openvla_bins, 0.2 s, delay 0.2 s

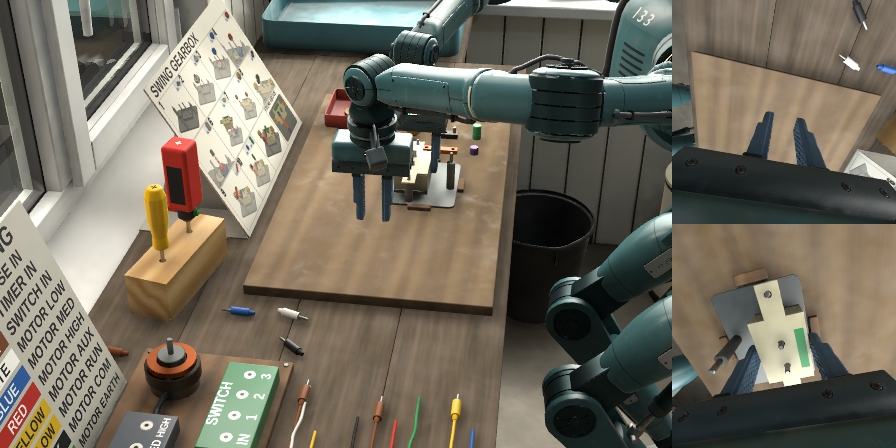R 135 -105 1868, 2 85 53, -98 -8 17, 61. L 55 -20 1581, 3 85 53, -98 -7 18, 27. Base. Camera 973, -2 -84 -54

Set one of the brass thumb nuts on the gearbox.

128 122 124 128 128 128 161 128 128 128 128 128 128 62 128 128 128
